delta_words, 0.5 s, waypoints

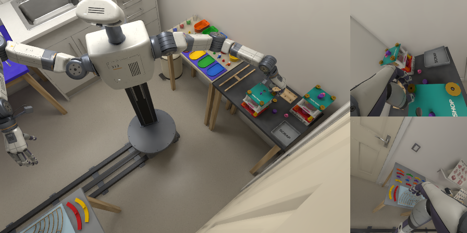R -672 871 313, 0 100 0, 30 0 -95, 96, tips 15 -12 123, 21 106 124, 4 106 125, -13 107 122, -28 104 102. L 530 1110 732, 0 100 1, -92 -1 40, 15, tips 15 -30 124, 25 -64 126, 6 -56 124, -10 -40 63, -21 -39 56. Base. Camera 1276, -5 88 47, 100 6 0

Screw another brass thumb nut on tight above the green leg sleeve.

R left 1 down 1 near 1 tipaway 0 L right 1 near 3 cw 43 close 15t501492498i498510498m500503498r500500496l500500497 B500500500
